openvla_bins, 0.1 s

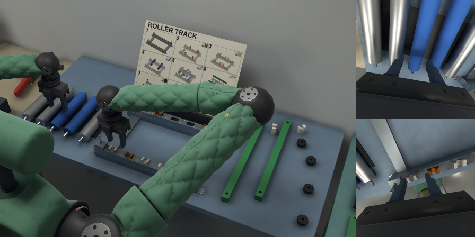R -223 82 1678, 2 72 70, 86 35 -38, 48. L -476 -49 1837, 1 72 69, 90 29 -32, 57. Base. Camera 1322, -1 -72 -69

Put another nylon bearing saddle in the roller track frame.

136 127 128 128 140 138 111 128 128 128 128 128 128 132 128 128 128
